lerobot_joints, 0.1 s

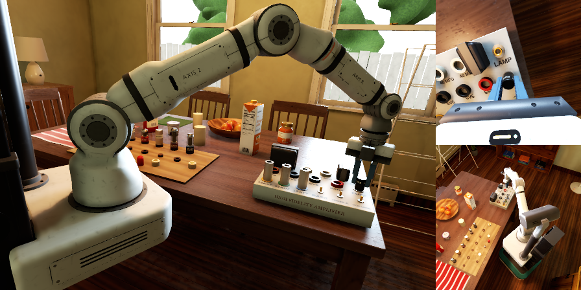R joints 29 54 66 0 60 141, 664 -327 83, 0 0 -100, 18 -98 0, 24. Torso joints 437. Base. Camera -117 -536 400, 65 69 -32, 74 -67 6
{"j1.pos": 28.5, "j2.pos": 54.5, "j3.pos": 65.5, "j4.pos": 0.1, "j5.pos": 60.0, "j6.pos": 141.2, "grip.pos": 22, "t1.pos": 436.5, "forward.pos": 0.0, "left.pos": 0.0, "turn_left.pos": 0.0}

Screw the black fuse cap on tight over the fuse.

{"j1.pos": 28.5, "j2.pos": 54.5, "j3.pos": 65.5, "j4.pos": 0.1, "j5.pos": 60.0, "j6.pos": 141.2, "grip.pos": 33, "t1.pos": 436.5, "forward.pos": 0.2, "left.pos": 0.0, "turn_left.pos": 0.0}
